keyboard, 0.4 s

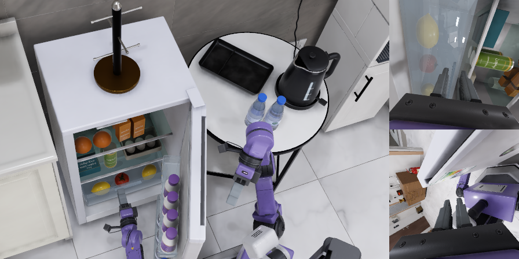R 289 1457 622, -28 71 -64, 26 70 66, 14. L -58 2093 897, -28 4 96, -1 -100 4, 26. Camera 2305, 10 86 50, 99 -12 0

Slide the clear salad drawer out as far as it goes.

L> a5 f2 w12
